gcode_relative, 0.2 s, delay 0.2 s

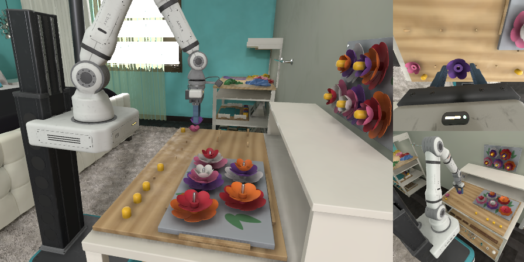R 492 108 890, -1 1 -100, 5 -100 -1, 53. Base. Camera 647 -823 1148, -16 94 -32, 99 17 1

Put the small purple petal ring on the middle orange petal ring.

G91 G1 X20.1 Y-43.8 Z0.0 A0.4 B0.0 C2.1 S45.1
